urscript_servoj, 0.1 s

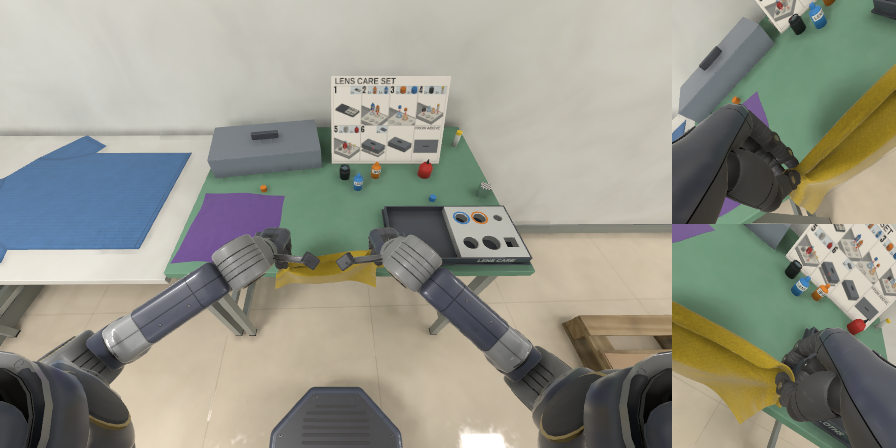R joints 51 31 -89 118 4 -87 45, 436 -98 942, 5 0 -100, 100 5 5, 0, tips 21 57 115, 20 70 124, 5 41 122, -13 51 122, -28 53 109. L joints 58 44 -98 120 13 -82 53, 435 125 943, 5 0 -100, -100 5 -5, 0, tips 17 -34 123, 21 -48 125, 3 -43 124, -13 -47 122, -27 -49 109. Torso joints 644. Base. Head 0 52. Camera 108 0 1499, 62 0 -78, 0 -100 0
servoj([0.8833, 0.5364, -1.5593, 2.0560, 0.0647, -1.5117, 0.7860]) # right
rq_move(255) # right
set_thumb([0.021, 0.057, 0.115]) # right
set_index([0.020, 0.070, 0.124]) # right
set_middle([0.005, 0.041, 0.122]) # right
set_ring([-0.013, 0.051, 0.122]) # right
set_little([-0.028, 0.053, 0.109]) # right
servoj([1.0046, 0.7606, -1.7096, 2.0866, 0.2227, -1.4320, 0.9333]) # left
rq_move(255) # left
set_thumb([0.017, -0.034, 0.123]) # left
set_index([0.021, -0.048, 0.125]) # left
set_middle([0.003, -0.043, 0.124]) # left
set_ring([-0.013, -0.047, 0.122]) # left
set_little([-0.027, -0.049, 0.109]) # left
set_torso([0.644])
set_base([0.000, 0.000, 0.0000])
set_head([0.0001, 0.9003])

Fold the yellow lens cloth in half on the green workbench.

servoj([0.9275, 0.5231, -1.6166, 2.0245, 0.0439, -1.4589, 0.7947]) # right
set_thumb([0.019, 0.064, 0.111]) # right
set_index([0.020, 0.063, 0.122]) # right
set_middle([0.005, 0.037, 0.120]) # right
set_little([-0.028, 0.053, 0.110]) # right
servoj([1.0317, 0.7431, -1.7571, 2.0524, 0.1927, -1.3819, 0.9370]) # left
set_thumb([0.019, -0.061, 0.111]) # left
set_index([0.019, -0.029, 0.115]) # left
set_middle([0.005, -0.038, 0.120]) # left
set_head([0.0017, 0.8982])
